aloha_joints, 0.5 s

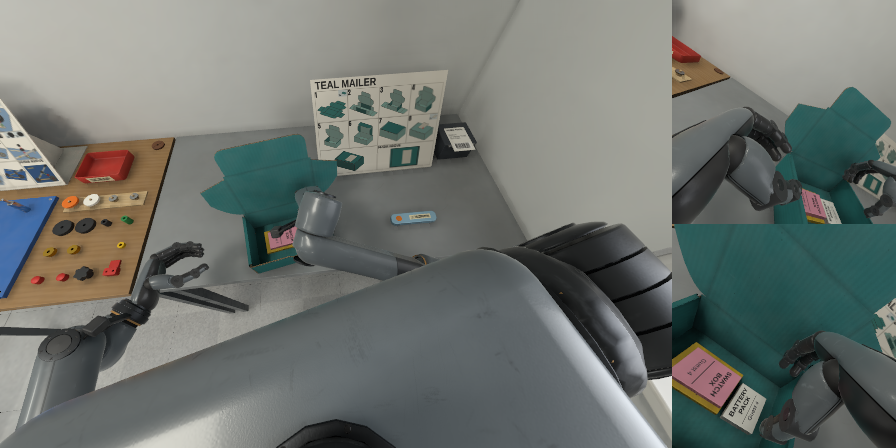R joints 3 24 -53 127 -17 -90 59, 420 -53 912, 1 -1 -100, 100 -6 1, 68, tips 17 4 123, 27 89 125, 6 89 125, -16 89 121. L joints -41 36 10 130 109 -39 4, 376 225 954, 16 -95 -28, -99 -17 1, 36, tips 17 -21 123, 26 -73 125, 6 -73 125, -15 -73 121. Torso joints 723. Base. Head -20 63. Camera 110 -20 1458, 43 -16 -89, -34 -94 0
[-0.718, 0.634, 0.173, 2.271, 1.897, -0.675, 0.076, 0.37, 0.017, -0.021, 0.123, 0.026, -0.073, 0.125, 0.006, -0.073, 0.125, -0.015, -0.073, 0.121, 0.054, 0.411, -0.923, 2.208, -0.289, -1.575, 1.028, 0.71, 0.017, 0.004, 0.123, 0.027, 0.089, 0.125, 0.006, 0.089, 0.125, -0.016, 0.089, 0.121, 0.723, 0.000, 0.000, 0.000, -0.349, 1.099]

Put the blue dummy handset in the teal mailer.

[-0.718, 0.634, 0.173, 2.271, 1.897, -0.675, 0.076, 0.37, 0.017, -0.021, 0.123, 0.026, -0.073, 0.125, 0.006, -0.073, 0.125, -0.015, -0.073, 0.121, -0.146, 0.624, -0.658, 2.369, -0.149, -1.452, 0.961, 0.71, 0.017, 0.004, 0.123, 0.028, 0.089, 0.125, 0.006, 0.089, 0.125, -0.017, 0.089, 0.121, 0.723, 0.000, 0.000, 0.000, -0.348, 1.099]
